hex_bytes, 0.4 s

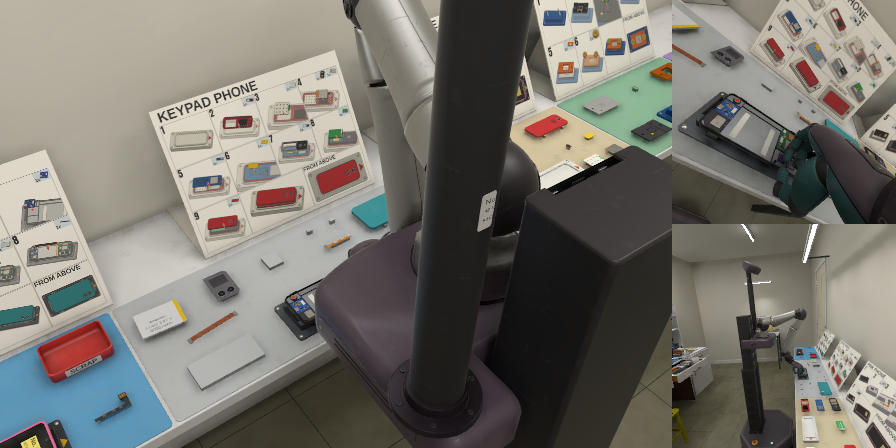R 36 880 826, 0 100 0, -50 1 86, 1, tips 18 36 107, 18 59 108, 6 43 74, -10 40 66, -21 39 60. Base. Camera 904, -1 66 75, 100 2 0

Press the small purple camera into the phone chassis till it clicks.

80B7F88217EF7FC88EFD9800800800800800800800800800800800800800800800800800800
